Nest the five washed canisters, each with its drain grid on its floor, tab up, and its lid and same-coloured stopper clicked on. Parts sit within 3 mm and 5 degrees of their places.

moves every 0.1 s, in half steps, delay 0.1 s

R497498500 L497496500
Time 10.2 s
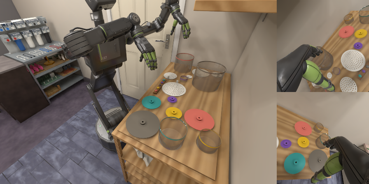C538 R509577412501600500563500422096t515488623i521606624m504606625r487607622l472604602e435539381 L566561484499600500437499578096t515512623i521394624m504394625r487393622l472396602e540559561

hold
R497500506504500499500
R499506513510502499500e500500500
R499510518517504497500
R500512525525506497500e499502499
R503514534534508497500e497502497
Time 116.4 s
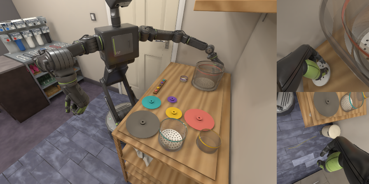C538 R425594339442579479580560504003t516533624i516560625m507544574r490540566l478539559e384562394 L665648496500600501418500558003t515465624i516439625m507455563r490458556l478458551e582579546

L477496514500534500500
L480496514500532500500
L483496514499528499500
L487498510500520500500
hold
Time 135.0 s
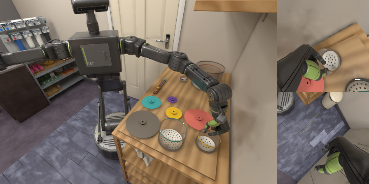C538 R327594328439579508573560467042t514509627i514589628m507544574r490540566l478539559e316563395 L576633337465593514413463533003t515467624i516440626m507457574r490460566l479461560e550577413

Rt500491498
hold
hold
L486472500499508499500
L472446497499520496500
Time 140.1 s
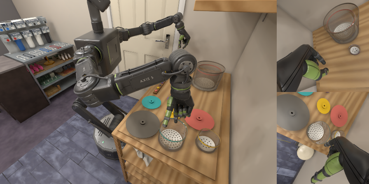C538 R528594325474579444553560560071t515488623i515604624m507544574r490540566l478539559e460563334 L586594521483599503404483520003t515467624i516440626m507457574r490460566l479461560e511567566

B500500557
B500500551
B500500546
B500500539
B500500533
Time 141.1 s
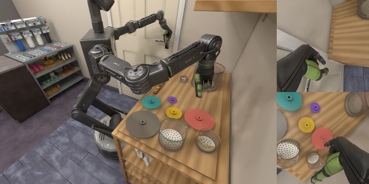C538 R564594360492579439533560573071t515488623i515604624m507544574r490540566l478539559e496563349 L562594565483599498402483491003t515467624i516440626m507457574r490460566l479461560e477567585

hold
hold
hold
R493510524503498500500t500503501i500497501
R487522549506496500500t500511501i500488501
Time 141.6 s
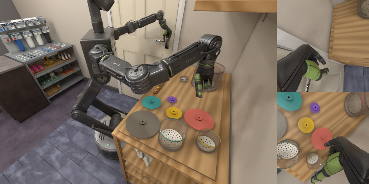C538 R564594360492579439533560573071t515488623i515604624m507544574r490540566l478539559e496563349 L562594565483599498402483491003t515467624i516440626m507457574r490460566l479461560e477567585

R483532571508494500500t500511501i500488501
R480538582513492499500t500511499i500489496
R480540588516490499500t500509495i500490488
R480540588516490499500t500511489i501488483
R480540588517490500500t501512484i501490487
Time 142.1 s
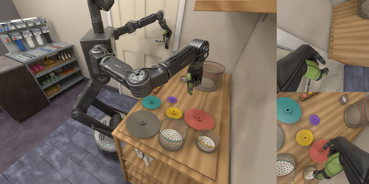C538 R561603379496584446528553580046t515504623i515586621m507544574r490540566l478539559e497568349 L562594565483599498402483491003t515467624i516440626m507457574r490460566l479461560e477567585

R478542586520488500500t501511487i501490493e508518509
R478542586520488500500t501513492i501490498
R478540586520488500500i501495499
R480540588521486501500t500504499i500496500
R478542586521486501500i500498500
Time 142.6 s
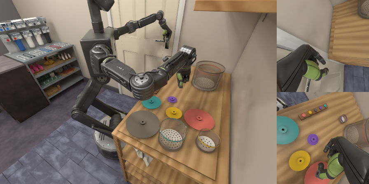C538 R556615403502592460519539590019t517523606i517569607m507544574r490540566l478539559e500573352 L562594565483599498402483491003t515467624i516440626m507457574r490460566l479461560e477567585

R480542585521488501500
R480542585521488501500t501503500
R481540586523488503500t500502499i500497499m500499499e517532528
R481542586521488504500t501509497i502491496m500499497r500500498l501501499e518532533
R481542583520488503500t500502499i500497499m499500500r500500499l501500500e518532535
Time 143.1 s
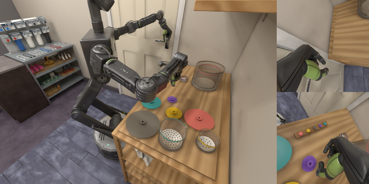C538 R552627427503598479507521598015t517525606i517567607m507544574r490540566l478539559e504582358 L562594565483599498402483491003t515467624i516440626m507457574r490460566l479461560e477567585

R480542585518488501500t500500501i499503501r500500501l500500501
R481540586517490503500t500497502i499506503m500500502l500500501
R481542586517492503500r500500501
R483542585516492504500
R481540581514492503500
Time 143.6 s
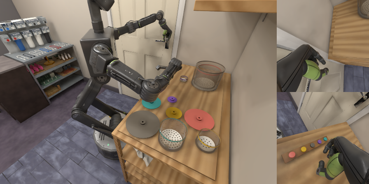C538 R548639451502600495497505600013t517527606i517567608m506543574r490540566l479539559e509592369 L562594565483599498402483491003t515467624i516440626m507457574r490460566l479461560e477567585

R484534572510494501500
R486526557507496501500
R491514531
hold
R499498499
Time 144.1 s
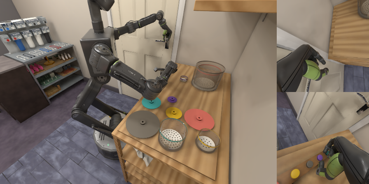C538 R545648469499600503492497600014t517527606i517567608m506543575r490540566l479539559e511600380 L562594565483598498402483491003t515467624i516440626m507457574r490460566l479461560e477567585

R497498497501500499500
R499498499
hold
R500502500
R499506501e503498503
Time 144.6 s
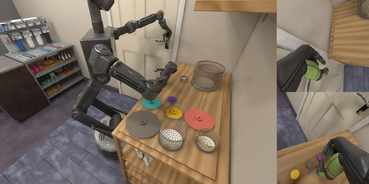C538 R545648469500600504492496600014t517527606i517567608m506543575r490540566l479539559e511600380 L562594565483599498402483491003t515467624i516440626m507457574r490460566l479461560e477567585

R497508500
R499508501
R497510500
R497510500
R499510499
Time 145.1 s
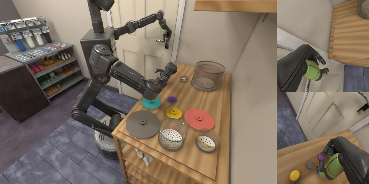C538 R545650470500600503492496600014t517527606i517567608m506543575r490540566l479539559e511600381 L562594565483599498402483491003t515467624i516440626m507457574r490460566l479461560e477567585

R499510499
R499510499
R499508499
R497508497
R497510497
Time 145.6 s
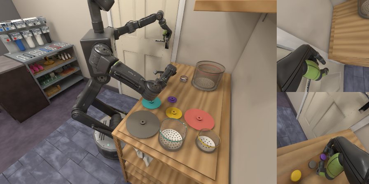C538 R545653470500600504492496600014t517527606i517567608m506543575r490540566l479539559e511602381 L562594565483599498402483491003t515467624i516440626m507457574r490460566l479461560e477567585

R499498499
hold
R499498499
hold
hold
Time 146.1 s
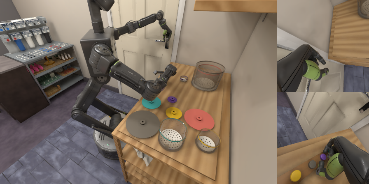C538 R545654470500600503492497600014t517527606i517568608m506543575r490540566l479539559e511602382 L562594565483598498402483491003t515467624i516440626m507457574r490460566l479461560e477567585

hold
Rt500505501i500495500
hold
Ri501495500
Rt501502500i501495500
Ri501495500
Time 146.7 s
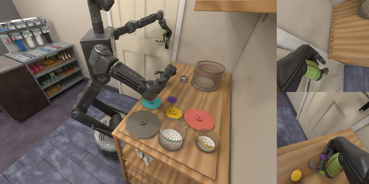C538 R545653470500600503492497600007t517531607i518563608m506543574r490540566l479539559e511602381 L562594565483599498402483491003t515467624i516440626m507457574r490460566l479461560e477567585

Ri500500499
Rt500500499i500497498m500500499r500500499
Rt500504497i501494496m500500497r500500497l500500498
Rt500506497i501492496l501500497
Rm500500497r500500497
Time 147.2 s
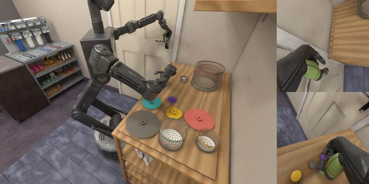C538 R545654470500600503492497600006t518531606i518561608m506543572r490540564l479539558e511602382 L562594565483598498402483491003t515467624i516440626m507457574r490460566l479461560e477567585

Rt501507497i502490496m500500497r500500497l501501497
Rm500500497r500500497
Rt500505498i501492497m500500497r500500497l500500498
Rm500500497r500500497l500500498
Rt500506497i501491496m500500497l500500498
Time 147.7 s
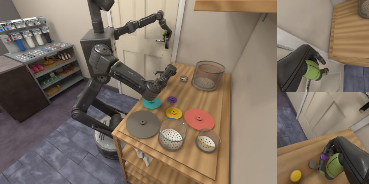C538 R545653470500600503492497600006t517531607i518561608m507543568r490540560l479540554e511602382 L562594565483599498402483491003t515467624i516440626m507457574r490460566l479461560e477567585

R497496497t501507496i502491495m500500497r500501497l500501498
R497488497m500500497l500501498
R499478493i502490495m500501498
R501464482501502499500r500501499l500501499
R504456462501504499500
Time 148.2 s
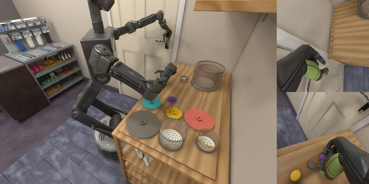C538 R545651469500600503492496600006t518532606i518561608m507544564r490541557l478541551e511601381 L562594565483598498402483491003t515467624i516440626m507457574r490460566l479461560e477567585

R512460432500506500500
R517470410500508500500i501492496m500501499r499502499
R520478398501510501500t500506497i501493496
R519484397501512501500t500503498i501495497
R519488397500512500500t500502499i501496498m500500501e465478439
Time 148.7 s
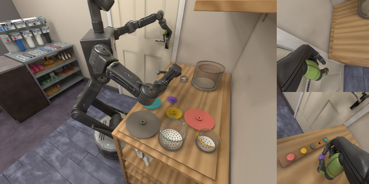C538 R549642448500600504499496600006t518532607i518560608m506545563r490543556l478542551e505596367 L562594565483599498402483491003t515467624i516440626m507457574r490460566l479461560e477567585

R519490397500512500500r500500501l501500501e465476445
R520494395499512501500
R517504404499510501500m500499501
R513518425500506500500
R509524452500504500500
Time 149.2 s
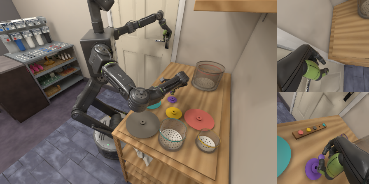C538 R554642422500600504510496599005t518532607i518560608m506545564r490543557l479542552e495592353 L562594565483599498402483491003t515467624i516440626m507457574r490460566l479461560e477567585

R503516477
R500504494
hold
hold
hold
hold
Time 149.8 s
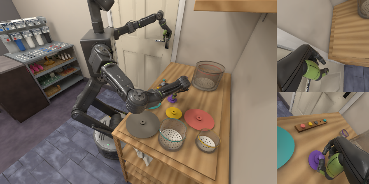C538 R554645418500600504511496599005t518532607i518560608m507544564r490543557l479542552e493592351 L562594565483599498402483491003t515467624i516440626m507457574r490460566l479461560e477567585

R499498499
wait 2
R499498499
R499502499
R499506499
R499508499
R499508501
R499508501
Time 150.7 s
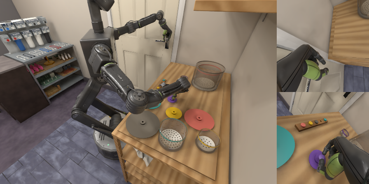C538 R555646417500600504511496599005t518532607i518560608m507544564r490543557l479542552e493593351 L562594565483599498402483491003t515467624i516440626m507457574r490460566l479461560e477567585

R497508500
R500508500
R503508503t499502498r500499501
R496498499t499503498i501495498
Rm500501499r500500499
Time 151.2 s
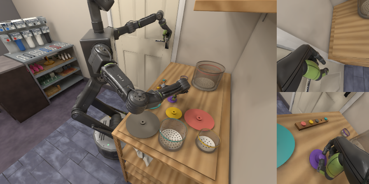C538 R555648418500600504511496599005t518532606i518561608m507544564r490543557l479542552e493594352 L561594565483599498402483491003t515467624i516440626m507457574r490460566l479461560e477567585

Rl500500499
Rt500504498i501494497
Rt501504498i501494498m500500499r500501499
Rt501503499i500496499m500500501r500500501
R499490499l500500501
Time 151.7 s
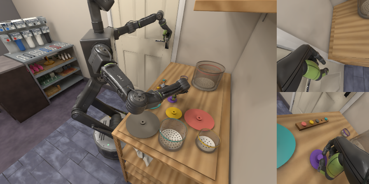C538 R554648417500600504511496599004t517533606i519558607m506545563r490543556l478542551e493594351 L562594565483599498402483491003t515467624i516440626m507457574r490460566l479461560e477567585

R499468499m500499502
R501458501t501503499i501496499r500500501l501499501
R503484503499500499500t501503499i501497499
R501512504t500503501i500497501m500499510r500498509l501498508
R500514503r500498508l500498507
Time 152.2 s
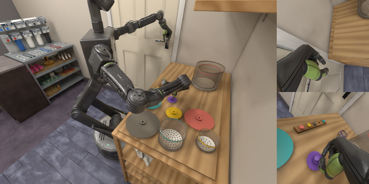C538 R555643418501600504511496599000t518537605i519553606m507544565r490542558l479541552e493592351 L562594565483599498402483491003t515467624i516440626m507457574r490460566l479461560e477567585

Rt499502502
Rt500503501i500499500
Rt500504500
R501502499t500501499i500498499m500501500
R504506499t500502498i501497498m500500498r500500498l501501498
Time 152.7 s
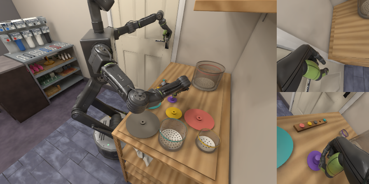C538 R555645418501600503511497599000t518540607i519552608m507543575r490540566l478539559e494593352 L562594565483599498402483491003t515467624i516440626m507457574r490460566l479461560e477567585

R503508500m500500497r500500497
R500508500m500500497r500500497l501500497
R499508499m500500497r500500497l500500498
R497508500m500500497r500501498
R497508500l500501499
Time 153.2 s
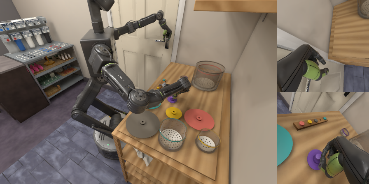C538 R556648418501600503511497599000t517540606i520552607m507543570r490540562l479539556e494594353 L562594565483599498402483491003t515467624i516440626m507457574r490460566l479461560e477567585

R499508499r500501499
R499506499t501504498i501495498
R497504500t501508496i501492496m500501498r500500498l500500499
R497504500t501509495i501491495m500500497r500500497l500501498
R499498499m500500497
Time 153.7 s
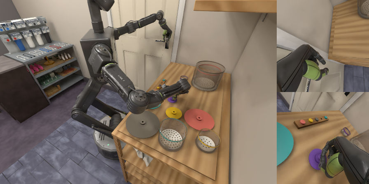C538 R556650418501600503511497599000t517540606i521550607m507544568r490541560l478540555e494595353 L562594565483599498402483491003t515467624i516440626m507457574r490460566l479461560e477567585

Rm500500497r500501497l500501498
Rl500501498
Rt502509495m500501498
Rr499501499l500500499
Rm500501499
hold
R497508500
R497520500
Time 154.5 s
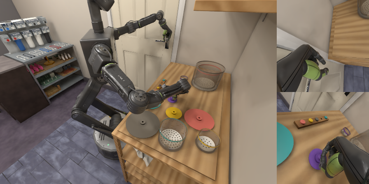C538 R556650418501600503511497599000t517540606i520550607m507545563r490543556l478542551e494595353 L562594565483599498402483491003t515467624i516440626m507457574r490460566l479461560e477567585

R497530500
R497540500
R497542497
hold
R497532497
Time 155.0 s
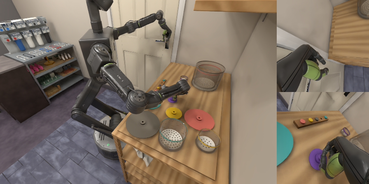C538 R556650418502600505511495599000t517539604i520550605m507545563r490543556l478542551e494596354 L561593565483599498402483491003t515467624i516440626m507457574r490460566l479461560e477567585

R497524497
R497514497
R497504497
R497502497
hold
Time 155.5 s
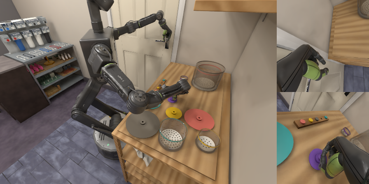C538 R556650418501600504511496599000t517540605i520550606m507545563r490543556l478542551e494596353 L562594565483599498402483491003t515467624i516440626m507457574r490460566l479461560e477567585

hold
R497500500
R497496500t501505498i500497498m500499501r500500501l501499501
Rt500494500i498509500m500499505r500500502l500500503
R499496499t500485501i497519501m500497508r501497506l501498507
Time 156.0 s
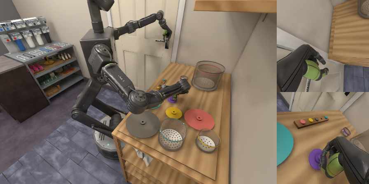C538 R556650418501600503511497599000t517540606i520550607m507545563r490543556l478541552e494595353 L562594565483599498402483491003t515467624i516440626m507457574r490460566l479461560e477567585

Rt500484502i498520501m500499505r500498508l500499504
Rt500487502m500498504
R497502500t500494500m499501504r500500504l500500502
R497508500
R499512499
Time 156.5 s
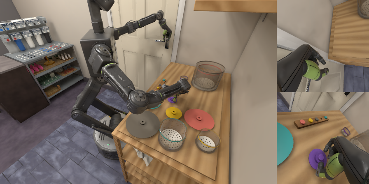C538 R556650418501600503511497599019t517523607i517571608m506542572r490541565l478540557e494595353 L562594565483599498402483491003t515467624i516440626m507457574r490460566l479461560e477567585

R499514499
R499514499l501499501
R497514500
hold
hold
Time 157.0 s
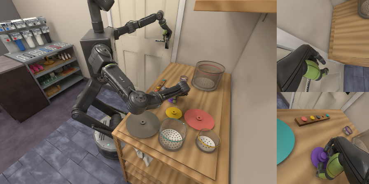C538 R556654418501600503511497599020t517522606i517572608m506543574r490540566l479539560e494597354 L562594565483599498402483491003t515467624i516440626m507457574r490460566l479461560e477567585

Rt500505500i500495500
hold
Ri500495500
Ri500499500
Rt500499500i500498499
Rt500504498i501493497m501500498r500500498l500501498
